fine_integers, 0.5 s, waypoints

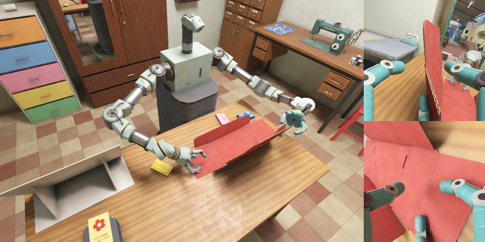R 521 -242 25, 24 73 -64, -20 -61 -77, 62, tips 0 -41 147, 35 14 145, -37 13 145. L 690 123 212, 25 -97 3, -70 -16 69, 67, tips 0 42 147, 35 -20 146, -36 -22 147. Base. Camera 943 -610 876, -59 37 -71, 53 85 1
52088,-24152,2457,-22414,3592,-1745,6241,0,-4119,14675,3501,1359,14541,-3654,1323,14537,69025,12301,21228,15410,-4418,8307,6703,0,4182,14697,3547,-2047,14646,-3580,-2152,14673,0,0,0

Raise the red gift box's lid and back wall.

52018,-23860,1563,-22448,3544,-1679,7832,0,-4184,14694,4022,3199,14796,-3714,3262,14792,55341,12854,20288,14470,-6421,5874,6686,0,4170,14695,3516,-1995,14679,-3603,-2027,14642,3,3,2
